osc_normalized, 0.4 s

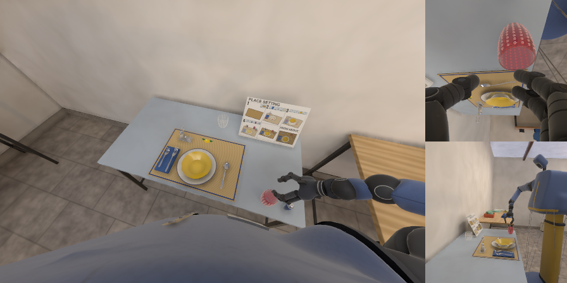R 373 -328 173, 24 53 -81, -91 41 0, 54, tips 0 -39 176, 15 38 178, -15 38 178. Base. Head 4 55. Camera 124 -4 912, 57 5 -82, 7 -100 -1

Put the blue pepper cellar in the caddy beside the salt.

[-0.345, -0.536, -0.152, -0.003, 0.004, -0.051, 0.29, 0.000, 0.000, 0.000, 0.000, 0.000, 0.000, 0.000, 0.000, 0.000, 0.000, 0.000, 0.000, 0.000, 0.000]
